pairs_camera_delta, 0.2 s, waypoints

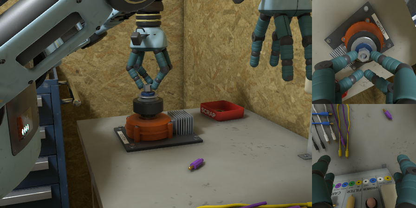R 203 -64 592, 2 97 26, -11 -25 96, 112, tips 19 -66 131, 19 66 131, -19 66 131, -19 -66 131. L -14 -52 881, 2 97 26, -94 -7 33, 19, tips 19 17 130, 19 -18 131, -19 -8 127, -19 8 127. Base. Camera 313, -2 -97 -26

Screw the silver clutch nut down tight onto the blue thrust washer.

R: position x=+0 y=+0 z=+0 rotation rx=+0.0 ry=+0.0 rz=-0.1 | L: position x=-12 y=+0 z=+1 rotation rx=-0.8 ry=-36.9 rz=-9.9 grip=+4 thumb thumb_x=+0 thumb_y=+2 thumb_z=+0 index index_x=+0 index_y=-1 index_z=+0 middle middle_x=+0 middle_y=-2 middle_z=+0 ring ring_x=+0 ring_y=+2 ring_z=+0 | base forward=+0 left=+0 turn_left=+0.0
